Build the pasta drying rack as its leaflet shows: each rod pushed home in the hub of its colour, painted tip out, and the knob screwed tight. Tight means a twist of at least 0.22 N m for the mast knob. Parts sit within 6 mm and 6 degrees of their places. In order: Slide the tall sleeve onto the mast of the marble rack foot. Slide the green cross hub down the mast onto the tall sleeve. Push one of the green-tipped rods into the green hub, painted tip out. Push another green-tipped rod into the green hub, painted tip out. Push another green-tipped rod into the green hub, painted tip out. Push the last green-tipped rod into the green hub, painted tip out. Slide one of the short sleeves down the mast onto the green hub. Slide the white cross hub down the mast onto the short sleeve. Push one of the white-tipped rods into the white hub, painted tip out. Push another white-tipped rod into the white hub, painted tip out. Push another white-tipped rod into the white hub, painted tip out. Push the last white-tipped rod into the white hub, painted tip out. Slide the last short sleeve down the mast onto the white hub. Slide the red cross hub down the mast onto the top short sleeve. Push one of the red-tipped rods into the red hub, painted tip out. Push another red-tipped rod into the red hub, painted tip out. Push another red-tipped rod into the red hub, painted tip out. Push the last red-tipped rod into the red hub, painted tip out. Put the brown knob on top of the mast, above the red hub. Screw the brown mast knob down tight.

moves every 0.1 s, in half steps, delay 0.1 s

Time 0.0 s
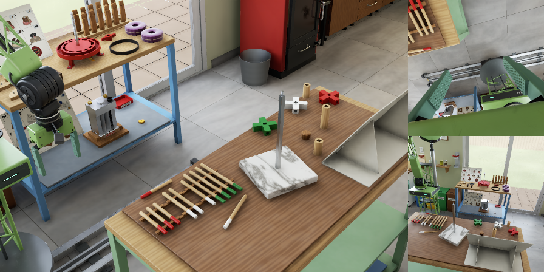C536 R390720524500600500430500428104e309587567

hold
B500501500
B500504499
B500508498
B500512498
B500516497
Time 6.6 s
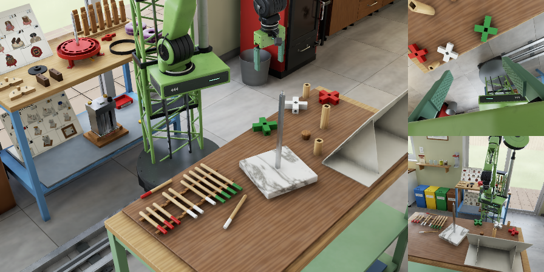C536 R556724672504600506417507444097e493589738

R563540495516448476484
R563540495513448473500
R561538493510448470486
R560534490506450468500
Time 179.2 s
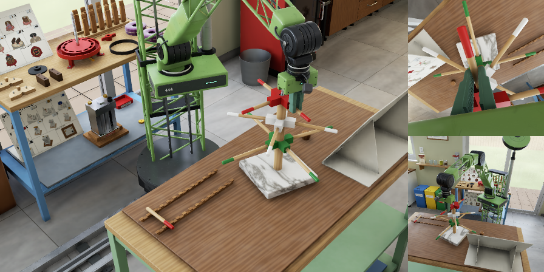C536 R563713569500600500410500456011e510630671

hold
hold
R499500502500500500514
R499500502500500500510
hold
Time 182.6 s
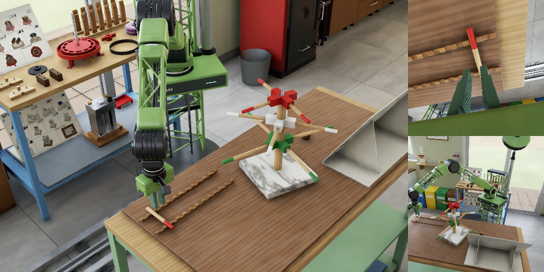C536 R454775533500600501428501430018e454657635

hold
hold
R500500500
R500502500500498500500
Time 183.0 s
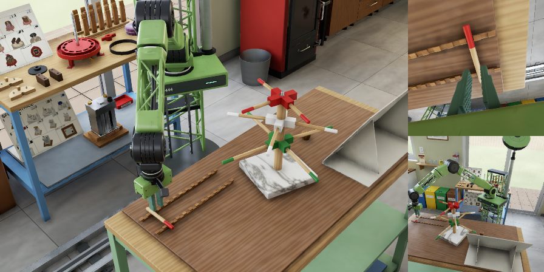C536 R453777534500600501429500430018e454658634

R500512500
R500526500
R501538498
R501542498
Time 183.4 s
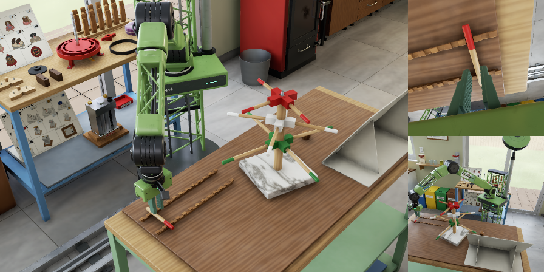C536 R453782533500600501429501429018e454661633

R500536500
R500528500
R500516500
hold
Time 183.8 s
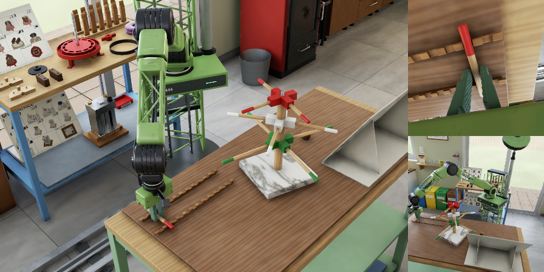C536 R453788533500600501429500429018e454663631

hold
R500500500500500500482
hold
hold
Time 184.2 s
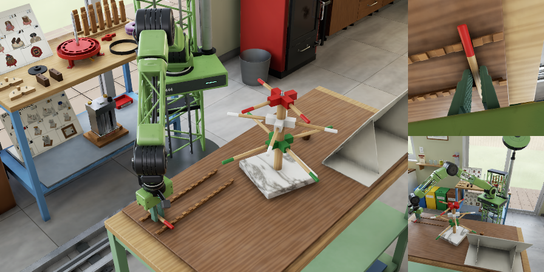C536 R453789533500600501429500429012e454664631

hold
hold
hold
R500484500
R504464499
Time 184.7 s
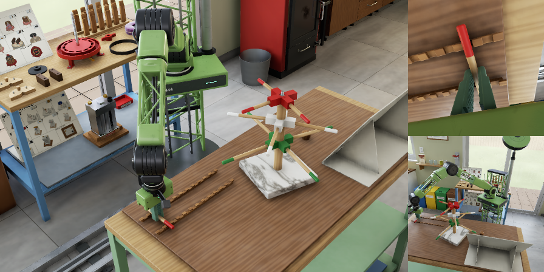C536 R453787533500600501429501429011e454663631

R525438494500496500500
R549420487500490500500
R568408487500486500500
R579404490500484500500
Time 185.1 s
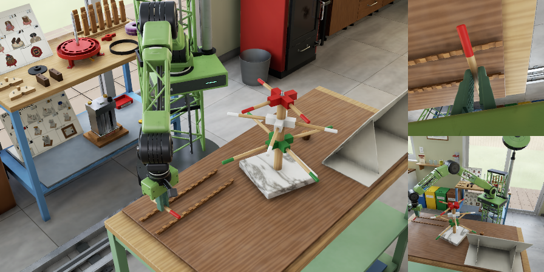C536 R460774531500600500433500426011e457659634

R586406495500482500500
R589408500500480500500
R590410507500480500500
R594416510500480500500
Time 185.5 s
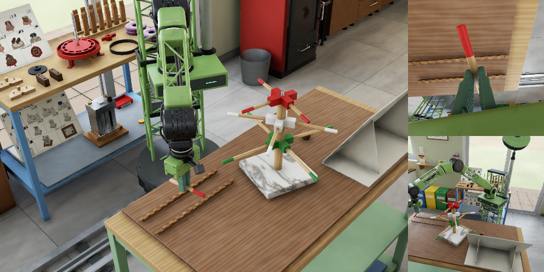C536 R479753531500600500444500417011e467652639

R596416517500480500500
R594418521500480500500
R595422525500478500500
R597424532501478498500
